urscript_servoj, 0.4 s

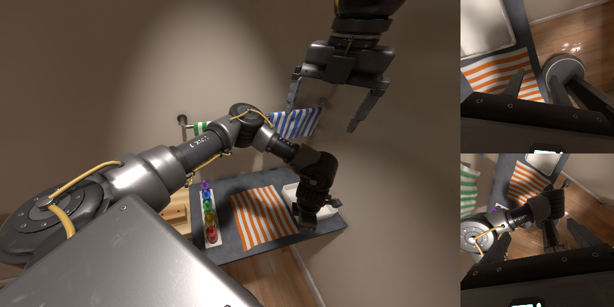R joints 144 -15 -110 66 -85 61 164, 454 57 618, 0 0 -100, 0 -100 0, 110. L joints 86 0 -105 93 -66 -8 112, 467 -42 192, 6 -16 -98, -94 -34 0, 50. Torso joints 880. Base. Head 35 44. Camera 118 47 780, 60 41 -69, 57 -82 0
servoj([2.5082, -0.2554, -1.9228, 1.1544, -1.4769, 1.0619, 2.8572]) # right
rq_move(0) # right
servoj([1.5072, -0.0009, -1.8251, 1.6268, -1.1580, -0.1447, 1.9601]) # left
rq_move(139) # left
set_torso([0.880])
set_base([0.000, 0.000, 0.0000])
set_head([0.6033, 0.7613])

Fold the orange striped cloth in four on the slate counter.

servoj([2.5084, -0.2510, -1.9123, 1.1626, -1.4783, 1.0549, 2.8658]) # right
servoj([1.5078, -0.0024, -1.8248, 1.6303, -1.1596, -0.1469, 1.9645]) # left
set_base([0.000, 0.000, 0.2370])
